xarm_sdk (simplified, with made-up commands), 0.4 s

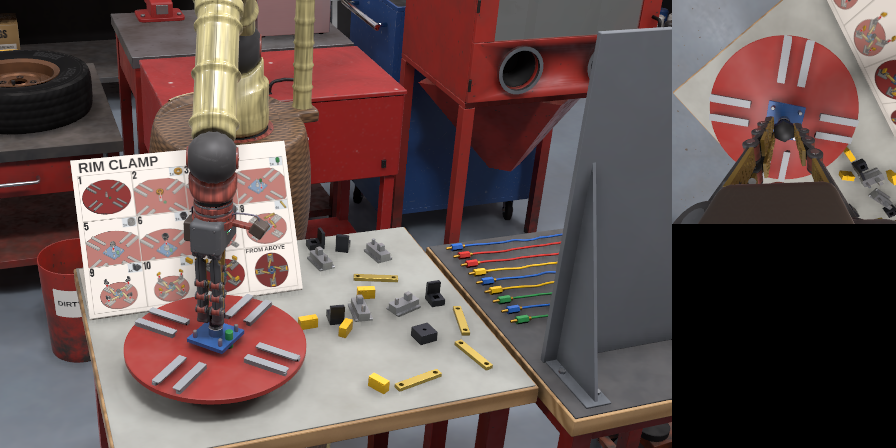R 652 -229 130, 0 0 -100, -81 59 0, 30. Base. Camera 2006 -618 1041, -81 36 -47, 39 92 4
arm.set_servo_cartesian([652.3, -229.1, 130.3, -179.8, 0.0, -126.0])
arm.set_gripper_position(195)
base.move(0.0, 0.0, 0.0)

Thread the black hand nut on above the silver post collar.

arm.set_servo_cartesian([652.0, -228.3, 128.5, -179.8, 0.1, -178.0])
arm.set_gripper_position(156)
